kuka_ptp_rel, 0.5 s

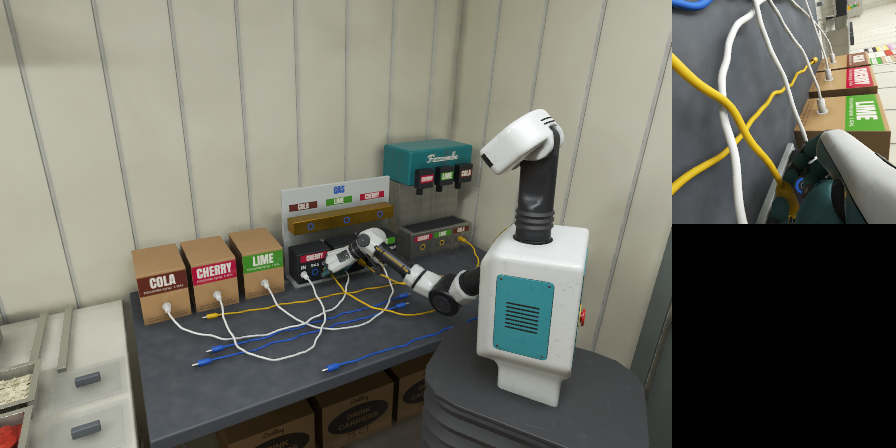R joints 39 18 80 37 -68 -77, 672 -335 42, 54 -31 -78, 49 87 0, 4, tips 19 33 106, 18 59 108, 6 46 62, -10 43 56, -22 42 51. Torso joints 297. Base. Camera -53 824 753, 49 -80 -35, -86 -52 0

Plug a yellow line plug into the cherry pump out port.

PTP_REL {A1 2.42, A2 0.19, A3 -4.09, A4 1.20, A5 0.39, A6 -1.86}
GRIP(0.0)
SET_thumb({thumb_x -1.6, thumb_y 0.0, thumb_z 0.5})
SET_middle({middle_x 0.0, middle_y -1.0, middle_z 1.1})
